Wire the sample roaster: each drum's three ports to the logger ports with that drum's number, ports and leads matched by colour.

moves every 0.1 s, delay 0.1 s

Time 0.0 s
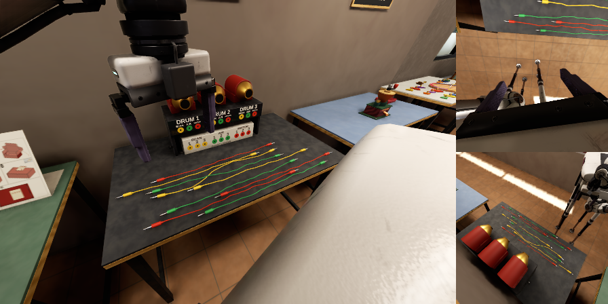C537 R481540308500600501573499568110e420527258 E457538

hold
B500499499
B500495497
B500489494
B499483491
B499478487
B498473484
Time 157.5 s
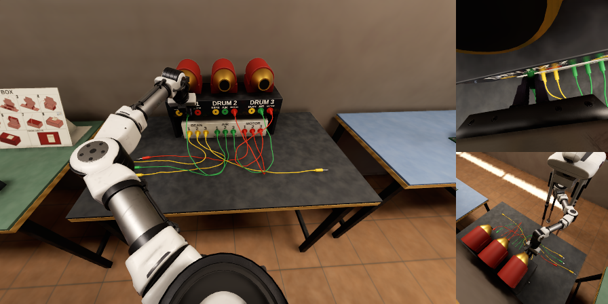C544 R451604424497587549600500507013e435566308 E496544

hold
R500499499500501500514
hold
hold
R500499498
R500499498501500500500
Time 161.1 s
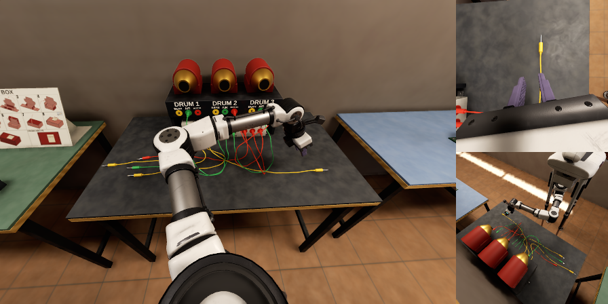C544 R579618372548587513527500404027e468575331 E496544

R532527493500512500500e527516508
R522523496500509500500
R512514498500505499500
R505506499
R501501500501501500500
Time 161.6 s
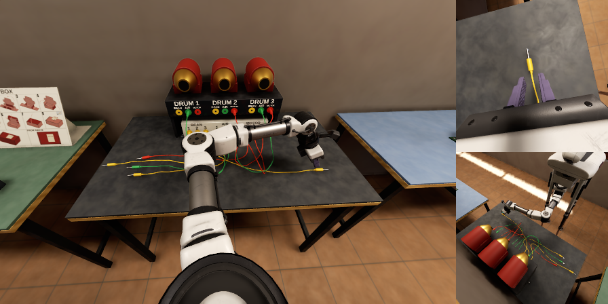C544 R595630369550587504508499400027e481582335 E496544

hold
R500500500500500500500
hold
R500501501
R505505502
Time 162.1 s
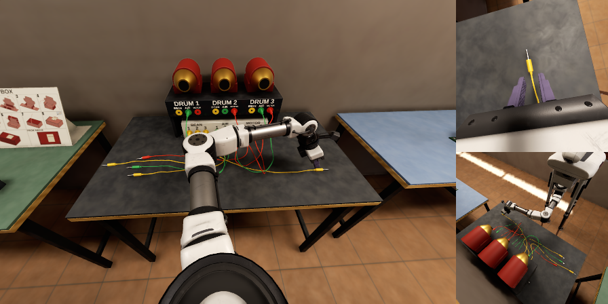C544 R595631369550587504507500400027e481583335 E496544

R510511503
R514516503500501500500
R514518503
R513518503
R511516501e511505501
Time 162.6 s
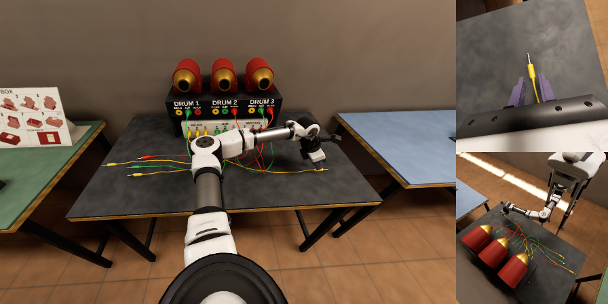C544 R600636370550587503506500400027e486586336 E496544

R509513501
R506510500
R504507501
R502503501
R501501500
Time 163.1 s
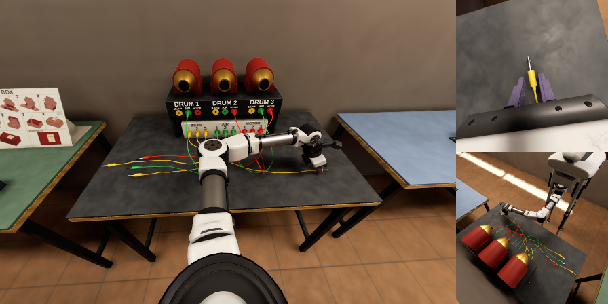C544 R604643371550587503507500400027e490590336 E496544

hold
hold
hold
R500500500500500500473
hold
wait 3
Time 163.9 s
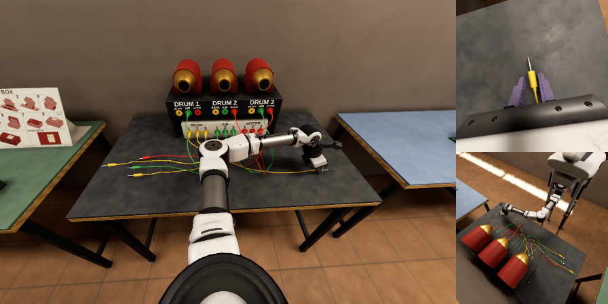C544 R604644371550587503507500400018e490590336 E496544

hold
R498494500500499500500
R493483500500497500500
R490471501500493500500
R489463501500488500500e488474500
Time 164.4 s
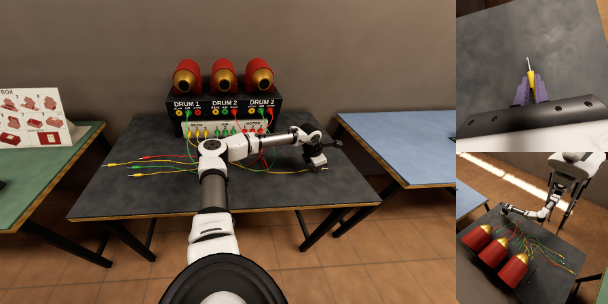C544 R603641371550587504508500400012e489588336 E496544

R489459502500484500500e488468499
R486460504500481501500
R482465507500480501500
R478469510500481500500
R473472512500481500500
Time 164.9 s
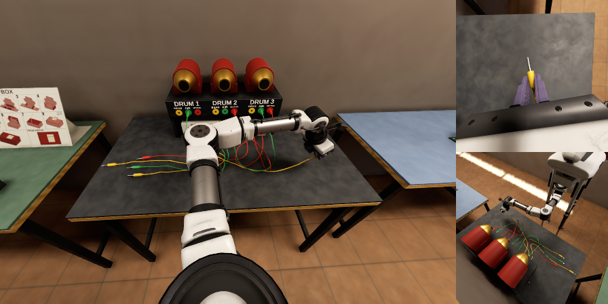C544 R596621373546587518536500407012e482574335 E496544

R469475514500481500500e480476492
R467478514500481500500
R465479516500481500500
R464481517500481501500
R462483517500481501500
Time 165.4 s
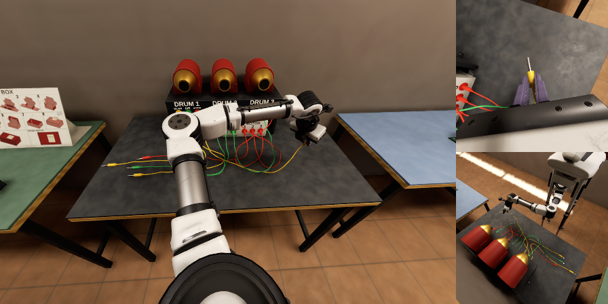C544 R580608380538586533566500425012e472564331 E496544

R461485516500480501500e482484489
R461487517500480500500e483485489
R460490517500481500500e484487489
R459494517500481500500e485490490
R459497518500481501500e487492491
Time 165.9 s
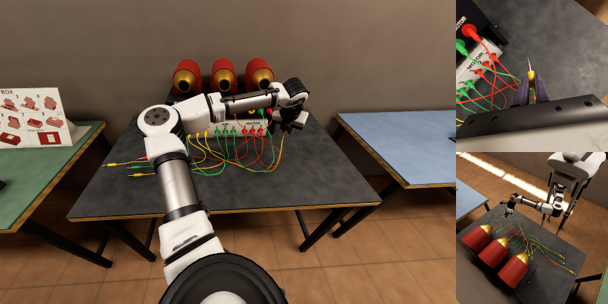C544 R560600388524587544588500452012e463556326 E496544

R460499519500481501500e488494492
R462502521500481500500e492496494
R464505523500480500500
R471506528500481500500
R478507532500483501500
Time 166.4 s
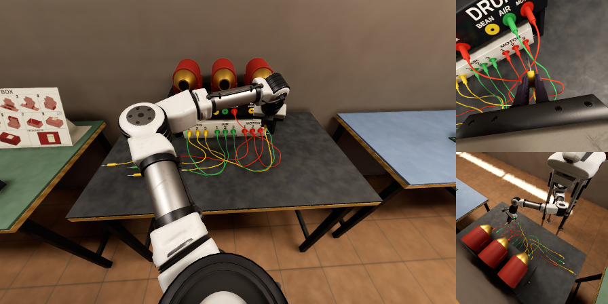C544 R539600398508587549599500485012e458554322 E496544

R484508532500486501500
R490506529501490500500e514503508
R495503523501495500500e512501506
R498500517
R499500512
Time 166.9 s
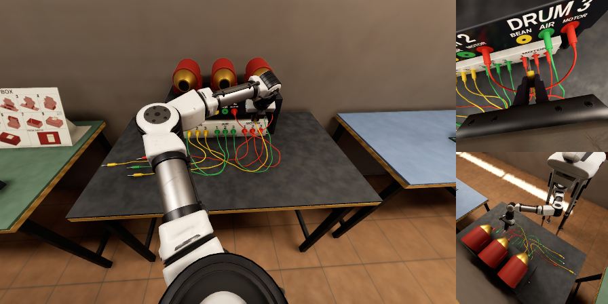C544 R531603413497587550600500506012e464556326 E496544

R500500508
R500500505
R500500503
hold
hold
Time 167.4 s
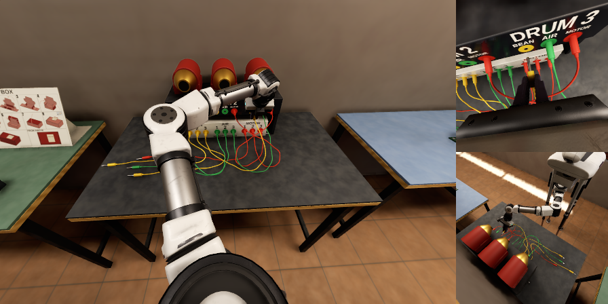C544 R531604417497587550600500506012e466557327 E496544

hold
R500500505
R499500510499500500500
R499500511
R500500510
R500500510
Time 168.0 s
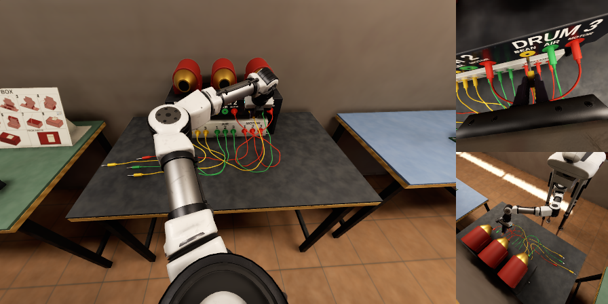C544 R531604421497587549600500506012e468558328 E496544

R499500512
R499499515501500500500
R499499516e512500505
R499499518
R499499519
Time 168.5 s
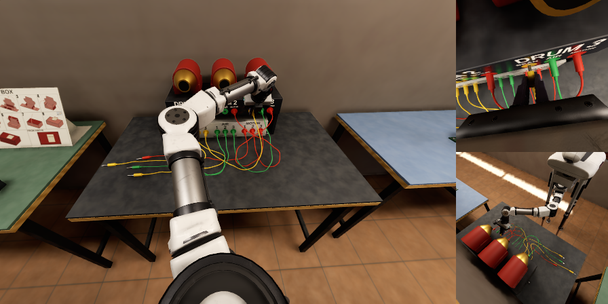C544 R530604427497587549600500506012e473559331 E496544

R499499517
hold
R499499505
R499499501
R500499500
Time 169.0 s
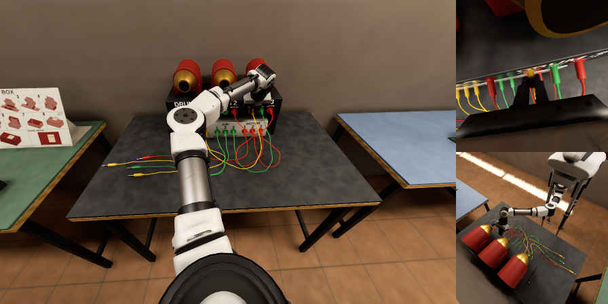C544 R530604430496588547600501506012e476560332 E496544

R500499500
hold
hold
R500499500501500500515
hold
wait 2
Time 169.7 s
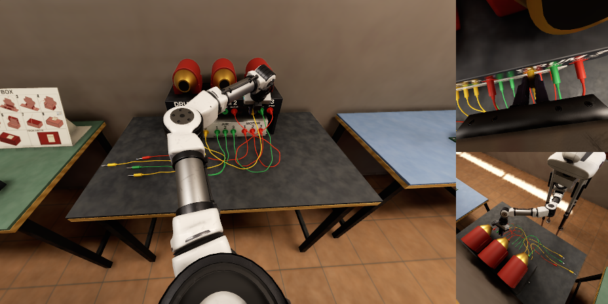C544 R530604429497587549600500506018e474560331 E496544

hold
R500500500
R498495495500499500500
R496487486500498500500
R490483474500494500500e481481488
R481485462500489500500
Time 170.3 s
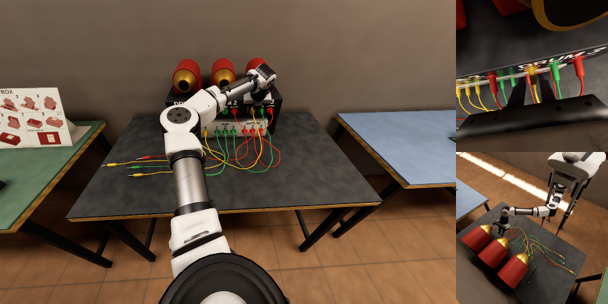C544 R529601427496587550600500508027e472558330 E496544

R470490457500486501500
R461494458499484500500
R454497464499483500500e463499479
R449498470499482500500e465505480
R445500475499482500500e468501478
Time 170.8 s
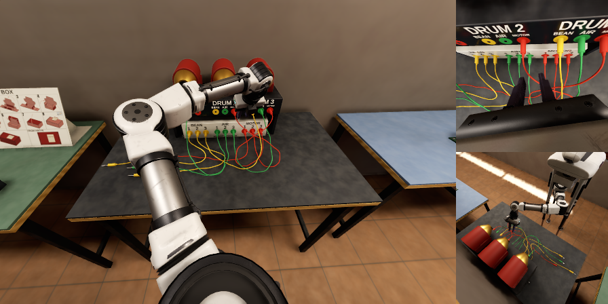C544 R514596407485587548595500531027e455551320 E496544

R443500479499482500500e470498476
R443499482500483501500e473496475
R443500483500484501500e475497475
R443501484500484500500e476498475
R443500483499483500500e478498475
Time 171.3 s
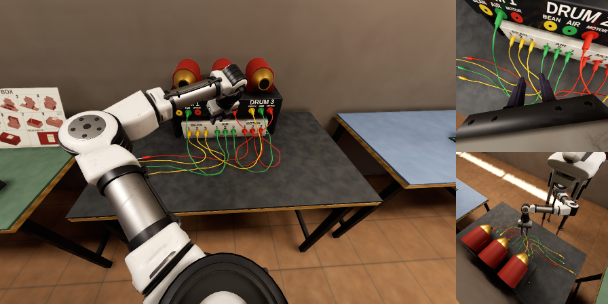C544 R485596396471586541581500558027e440551307 E496544

R443501483499483500500e480499476
R444502484500483500500e482500476
R444505484500483501500e483501477
R445509483500483501500e484503478
R446513483500483500500e485506479
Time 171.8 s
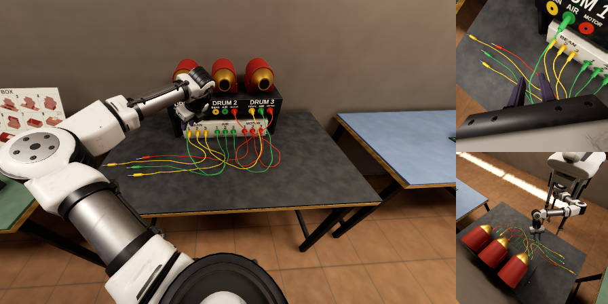C544 R456597387460587530560500580027e429551294 E496544

R447518484500483500500e486509481
R449523484500483500500e488510484
R452527484500483501500e489512487
R453530485500484501500e490515489
R455533486500484500500e491517492
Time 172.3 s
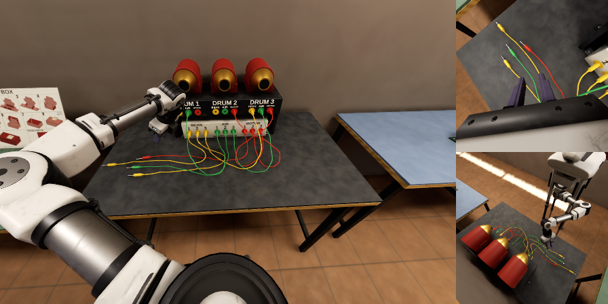C544 R428607378453587517533500594027e422555285 E496544

R458535487500484500500e493518495
R461536488500484500500e494519497
R466534490500486500500e496518500
R474529494500489500500
R485520497500493501500
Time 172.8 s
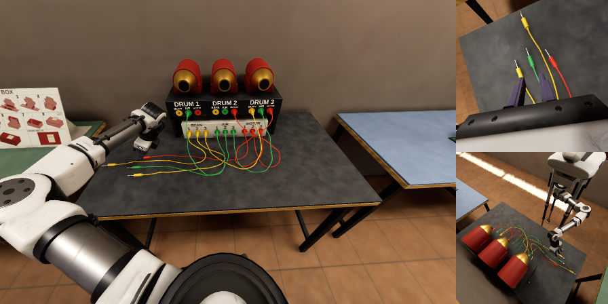C544 R407625372450587503505500600027e418565282 E496544

R493510499500496501500
R498504500
hold
hold
hold
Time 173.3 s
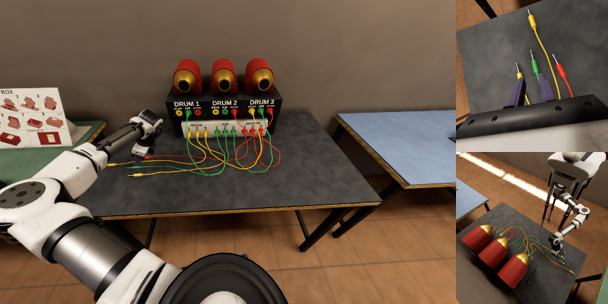C544 R403631371450586499498500600027e418568283 E496544

R496505502500498500500
R491512504500496500500
R488518505500496500500
R487519505500496500500
R488518503500497500500
R489516502500498500500
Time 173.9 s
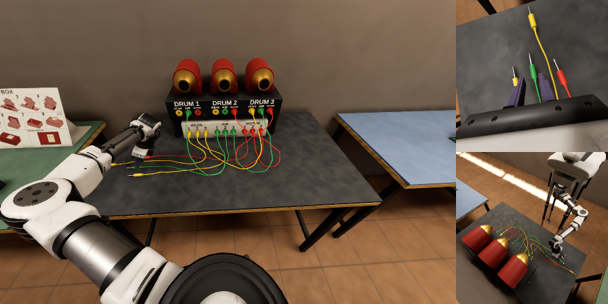C544 R398637373450587496492500600027e419573286 E496544

R492514500e501505503
R494510500
R496506500
R497503500
hold
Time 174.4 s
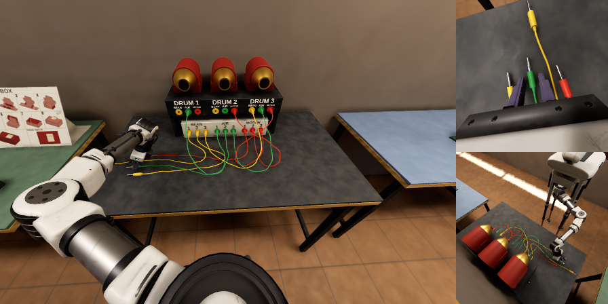C544 R394642373450587495491500600027e420575287 E496544

hold
R499502500500500500473
hold
hold
hold
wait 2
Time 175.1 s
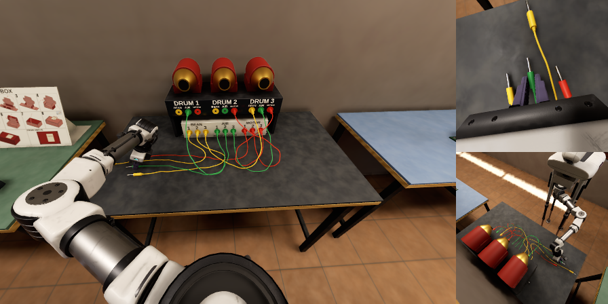C544 R394643373450587496491500600013e419575287 E496544

hold
hold
R502495499
R507484500500502500500
R511469501500506500500
R512457502500511500500e498475490
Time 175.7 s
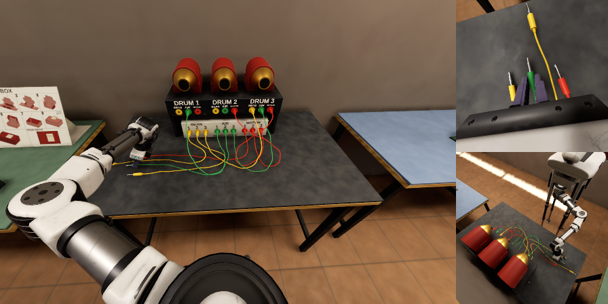C544 R396638373450587497493500600013e419574286 E496544

R516454500500514500500e498470486
R525457496500517500500
R535465490500519499500
R543473486499520499500
R548480483499519500500e497483478
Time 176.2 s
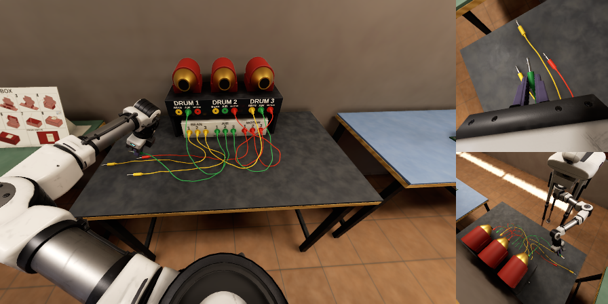C544 R408617371451586511522500598013e418561278 E496544

R551485482500518500500e498485481
R552488481500518499500e499488484
R553489482499518499500e499490487
R554489485499518499500e501492494
R555489488500518499500e502493499
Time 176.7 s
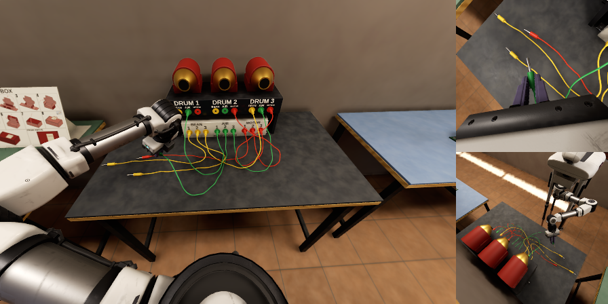C544 R435610362457586526553500585013e417554268 E496544

R555488493500518500500e504493506
R556487500500519500500e506493514
R555487510500519499500e509495523
R552487520500519499500e512496530
R548488529500518499500e515497535
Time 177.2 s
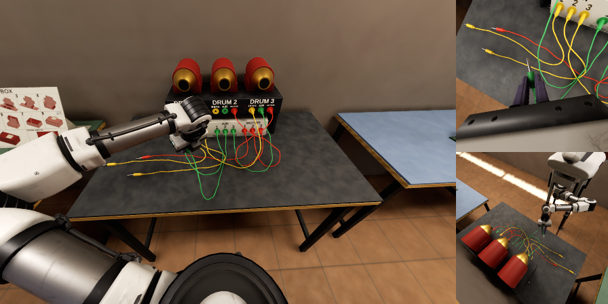C544 R464603362468586539578500563013e419550273 E496544

R544489537500518500500e517499538
R539492542500518500500e518504539
R534495547500518499500e518507537
R530498550500518499500e519509535
R528501551501518500500e520512534
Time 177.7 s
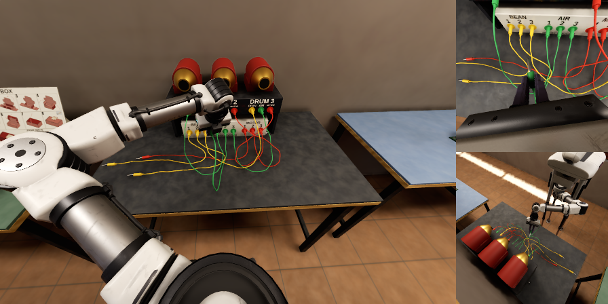C544 R485599383483587546594500535013e428551292 E496544

R527505550501517500500e521514533
R525509547501516500500e521515531
R519509541501513499500e519514526
R511507533501508499500
R504504525501504500500
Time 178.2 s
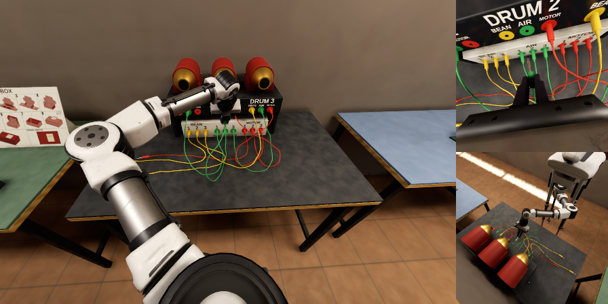C544 R497601407496587549600500508013e439557309 E496544

R500502518
R499500512
R499500508
R499500505
R499500503
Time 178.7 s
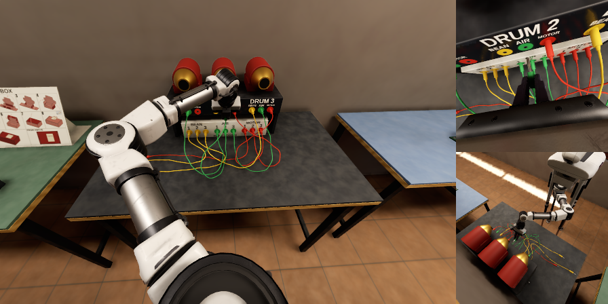C544 R497602414497587550600500506013e443560314 E496544

R500500502
hold
hold
hold
R500501505498500500500
R500501511496500500500
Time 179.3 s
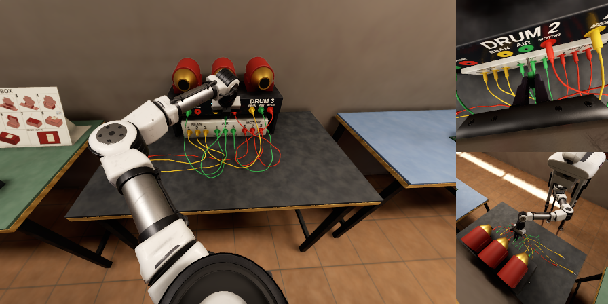C544 R497602415497586550600500506013e444560315 E496544

R500501513
R499501511
R499500510e506499504
R499500512e507498504
R499499514
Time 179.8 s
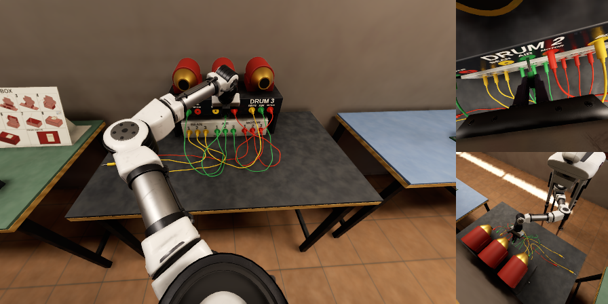C544 R497603421497588547600500506013e449561319 E496544

R499499516
R499499518
R499499519
R499498516
hold
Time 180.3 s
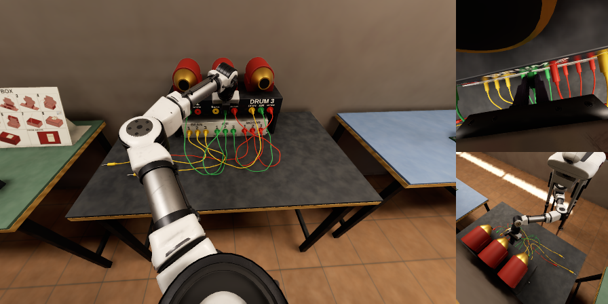C544 R497603427497589545600501507013e454562323 E496544

R500498504
R500498500
R500498499
hold
hold
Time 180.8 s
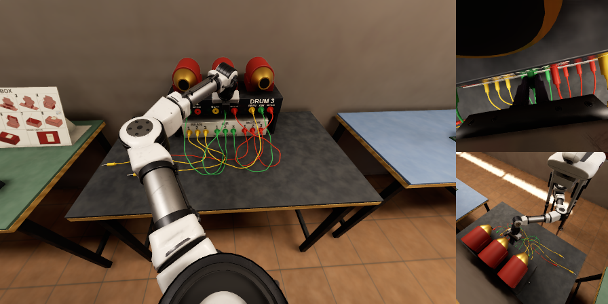C544 R497603427497589546600500506013e454562322 E496544

R500498499501500500514
hold
hold
hold
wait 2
R500499499
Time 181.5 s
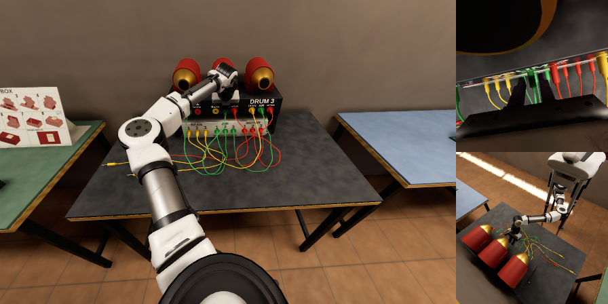C544 R497603427497588547600500506027e453562322 E496544

R499491492500498500500
R496484482500496500500e489486489
R491483468500491500500e480483481
R485488458500486500500e475483476
R478493456500482500500e474484473
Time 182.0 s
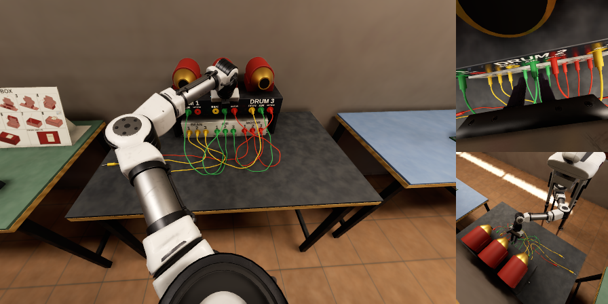C544 R495598420494588547599500513027e449557318 E496544

R473495459500481500500e477485474
R467497463500481500500e478489474
R462498467500481500500e480490474
R458500470500480500500e481494475
R457499472499480501500e480506479
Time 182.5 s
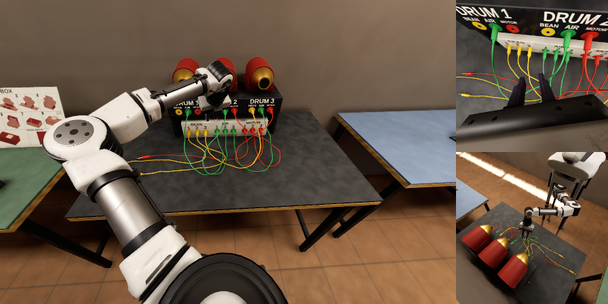C544 R480595400479588544590500544027e436550304 E496544

R455500474499481501500e480510480
R454502476500481500500e482505478
R454504476500481500500e485500477
R455506476500481501500e487500478
R456509477500481501500e488501479
